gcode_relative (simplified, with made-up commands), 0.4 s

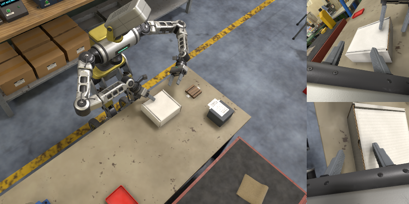R 394 -31 62, 42 50 -76, 88 -3 47, 65. L 450 119 132, 41 -89 -20, -70 -17 -70, 61. Base. Camera 1025 -786 1429, -35 45 -82, 70 70 8

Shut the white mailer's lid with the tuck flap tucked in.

T1 G91 G1 X2.5 Y-2.4 Z29.0 A0.4 B1.5 C0.0 S61.2
T2 G91 G1 X34.3 Y21.1 Z-3.9 A6.6 B-0.6 C5.1 S53.5
